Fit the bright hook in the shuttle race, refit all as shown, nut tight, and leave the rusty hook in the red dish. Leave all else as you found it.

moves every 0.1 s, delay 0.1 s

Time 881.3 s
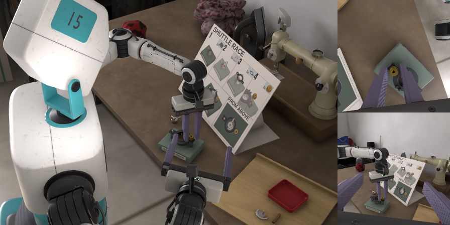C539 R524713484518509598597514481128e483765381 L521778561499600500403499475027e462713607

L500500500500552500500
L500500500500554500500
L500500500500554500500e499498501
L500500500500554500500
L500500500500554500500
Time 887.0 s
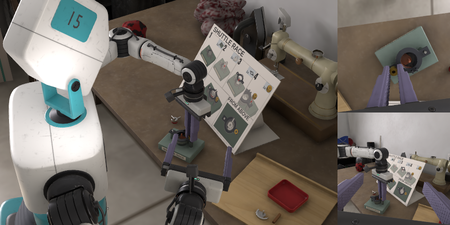C539 R524713484518509598597514481128e483765381 L521778561499600500435499576016e462713607

L500500500500446500500
L500500500500446500500
L500500500500446500500e500500500
L500500500500450500500
L500500500500469500500
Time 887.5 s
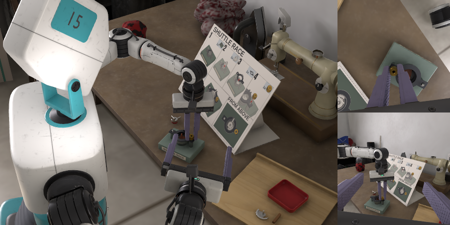C539 R524713484518509598597514481128e483765381 L521778561499600500402499483016e462713607

hold
hold
L500500500500500500500
hold
L500500500500500500511
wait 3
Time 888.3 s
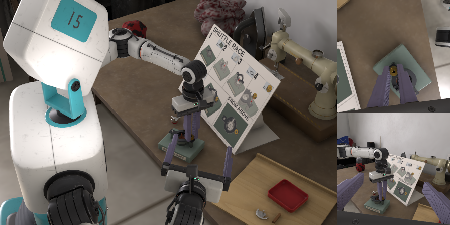C539 R524713484518509598597514481128e483765381 L521778561500600500410499457016e462713607

hold
hold
L500500500500501500500
L500500500500507500500
L500500500500516500500
L500500500500532500500e501496500
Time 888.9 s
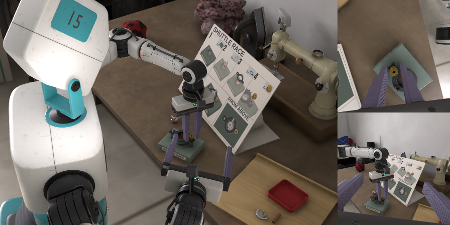C539 R524713484518509598597514481128e483765381 L521778561500600500407499464027e462713607

L500500500500547500500
L500500500500553500500
L500500500500554500500
L500500500500554500500
L500500500500554500500e499498501
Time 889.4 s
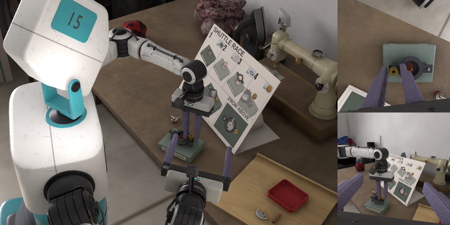C539 R524713484518509598597514481128e483765381 L521778561500600500414500552027e462713607

L500500500500554500500
L500500500500553500500
L500500500500553500500
L500500500500554500500e499498501
L500500500501554500500
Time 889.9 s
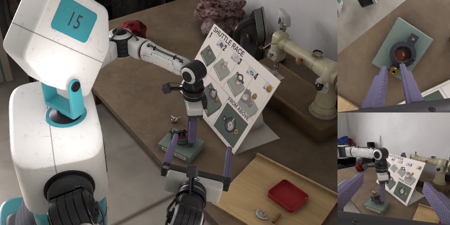C539 R524713484518509598597514481128e483765381 L521778561500600500500500600027e462713607

L500500500501554500500
L500500500500554500500
L500500500500554500500e499498501
L500500500500553500500
L501500500500553500500
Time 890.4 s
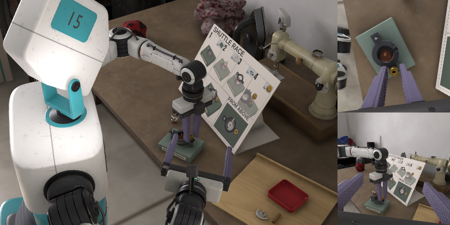C539 R524713484518509598597514481128e483765381 L521778561500600500586500551027e462712607

L500500500500554500500
L500500500500554500500e499498501
L500500500500554500500
L500500500500554500500
L500500500500554500500
